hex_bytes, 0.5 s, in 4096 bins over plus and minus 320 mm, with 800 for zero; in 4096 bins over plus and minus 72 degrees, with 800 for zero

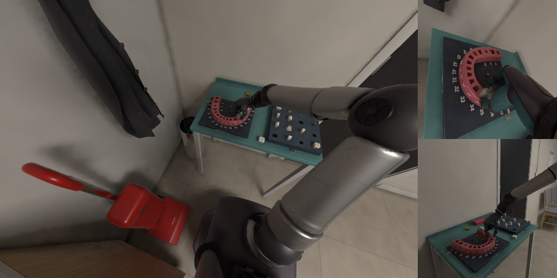R 161 554 521, 0 100 0, -56 0 83, 12, tips 15 27 124, 15 64 126, 6 45 63, -10 43 56, -22 42 51. Base. Camera 1416, 0 83 56, 100 0 0

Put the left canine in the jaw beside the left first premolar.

6D27877078028018FBCE17FF7F580080081A7FF8007FA8437FB7F982F8007F3826800800800
